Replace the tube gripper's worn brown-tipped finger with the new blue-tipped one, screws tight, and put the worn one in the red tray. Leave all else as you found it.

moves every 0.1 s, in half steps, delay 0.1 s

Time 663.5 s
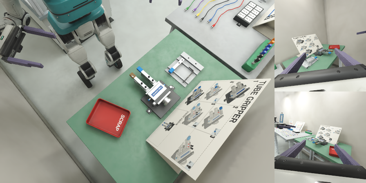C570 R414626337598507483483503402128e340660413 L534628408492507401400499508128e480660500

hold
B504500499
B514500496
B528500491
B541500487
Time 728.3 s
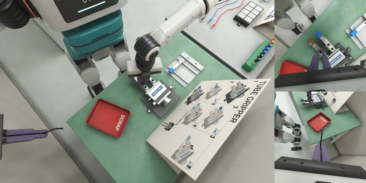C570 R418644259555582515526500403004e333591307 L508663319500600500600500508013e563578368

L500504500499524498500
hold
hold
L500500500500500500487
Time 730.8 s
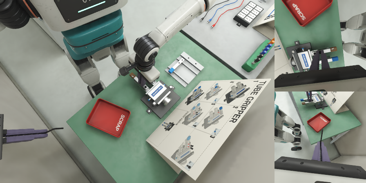C570 R418644259555582515526500403004e333591307 L508664319501600501427500568008e560572367

L499500498498396501500
L499500498498396501500
L499500498498394501500e494484500
L499500498500394500500
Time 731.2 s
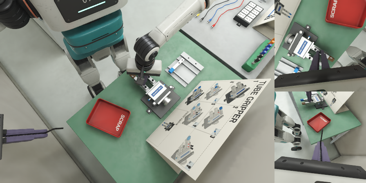C570 R418644259555582515526500403004e333591307 L508664320500600500400500495008e560570367

L499500498500394500500
L499500498498394501500
L499500498498394501500e489480499
L499500498500394500500
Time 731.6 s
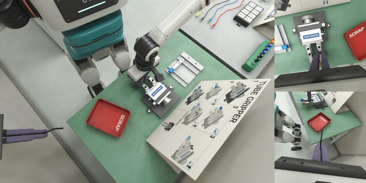C570 R418644259555582515526500403004e333591307 L508664319500600500435500424008e558567367

L499500498500394500500
L499500498500396500500
L499500498500402500510
L500500500500438500505
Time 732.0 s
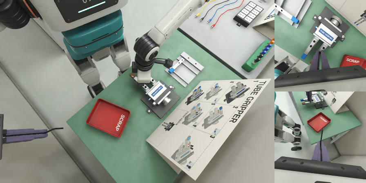C570 R418644259555582515526500403004e333591307 L508664319500600500509500400008e556562366

hold
L500500500500498500500
hold
hold
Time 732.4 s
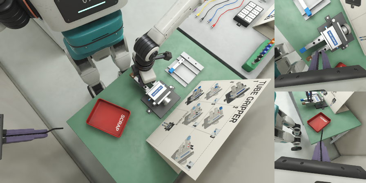C570 R418644259555582515526500403004e333591307 L508663319500600500536500407013e555561366

L501500502500504500500
L501498502500516500500
L500496500500534500500e500498500
L500498500500564500500
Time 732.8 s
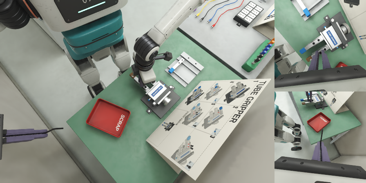C570 R418644259555582515526500403004e333591307 L508663319500600500531500405013e555561367

L500500500500590500500
L500500500500600500500
L502500499500602500500
L500500500500602500500
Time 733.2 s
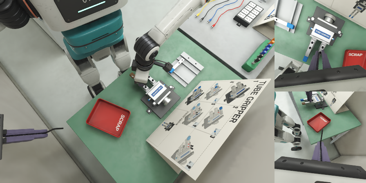C570 R418644259555582515526500403004e333591307 L508663319500600500471500404013e557564367

L500500500500602500500
L500500500500602500500e504510501
L499500498500602500500
L500500500500602500500
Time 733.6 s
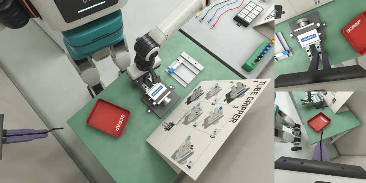C570 R418644259555582515526500403004e333591307 L508663319500600500412500452013e559568367

L500500500500602500500
L500500500500602500500e504508501
L500500500500602500500
L500500500500602500500
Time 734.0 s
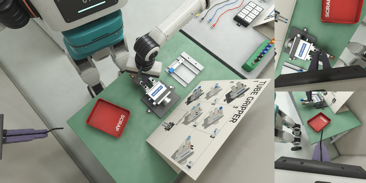C570 R418644259555582515526500403004e333591307 L508663319500600500404500528013e560570367

L500500500500602500500
L500500500500602500500
L500500500500602500500e502506501
L500500500500602500500
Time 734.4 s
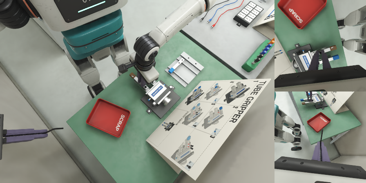C570 R418644259555582515526500403004e333591307 L508663319500600500451500587013e561573367

L500500500500602500500
L500500500500602500500
L500502500500598500500e499506498
L500504500500576500500
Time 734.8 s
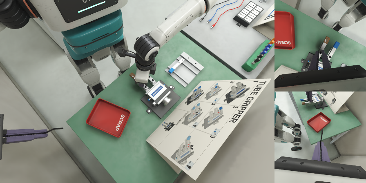C570 R418644259555582515526500403004e333591307 L508663319500600500527500596013e562576368

L500504500500548500500
L501502502500524500500
hold
L500500500
